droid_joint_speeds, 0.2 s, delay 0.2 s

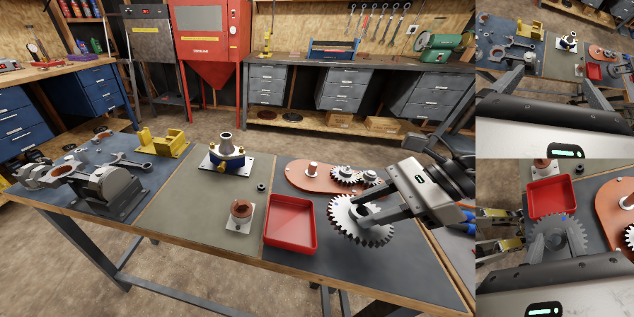R joints 118 106 -115 129 -66 68 -49, 314 -292 90, 23 60 -77, 93 -36 0, 42. L joints 27 81 37 136 -66 90 31, 300 259 328, 67 -43 -61, -47 -88 10, 110. Torso joints 350. Base. Head -9 37. Camera 126 -14 394, 79 -12 -60, -15 -99 0

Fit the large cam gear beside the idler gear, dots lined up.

[-0.15, -0.29, 0.18, 0.15, -0.92, -0.41, 1.76, 0.70, 0.00, 0.00, 0.00, 0.00, 0.00, 0.00, 0.00, 0.00, 0.000, 0.000, 0.000, 0.00, 0.00, 0.00]
